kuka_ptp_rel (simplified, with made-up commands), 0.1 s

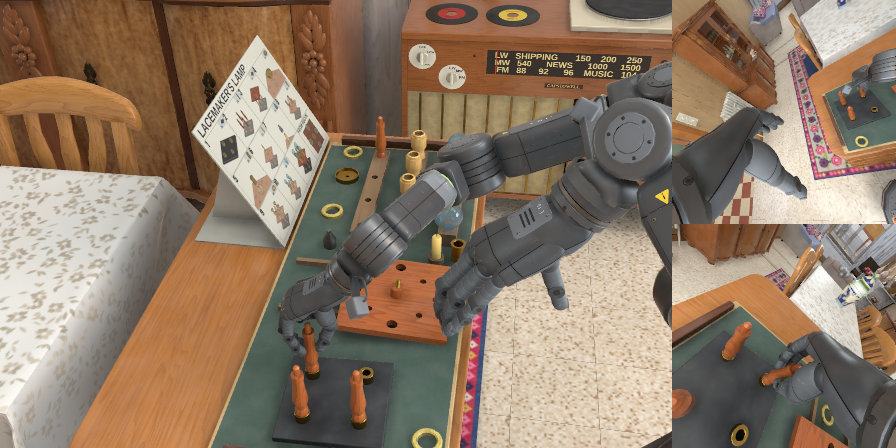R joints 65 13 -67 76 28 -82 63, 601 -36 94, 1 0 -100, 99 -14 1, 12, tips 15 33 124, 24 59 125, 6 60 125, -10 43 56, -22 42 51. L joints 115 59 -67 117 90 -104 57, 381 246 432, 0 0 -100, -100 0 0, 96, tips 15 12 123, 21 -106 124, 4 -106 125, -13 -107 122, -28 -104 102. Torso joints 368. Base. Camera 545 818 994, 0 -79 -61, -100 4 -6

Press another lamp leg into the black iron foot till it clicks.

R: PTP_REL {A1 -0.01, A2 0.02, A3 0.00, A4 0.05, A5 -0.02, A6 -0.02, A7 0.02}
R: GRIP(0.0)
R: SET_thumb({thumb_x -1.3, thumb_y -6.4, thumb_z 4.5})
R: SET_index({index_x 0.3, index_y 2.1, index_z 1.1})
R: SET_middle({middle_x -0.1, middle_y 3.2, middle_z 1.9})
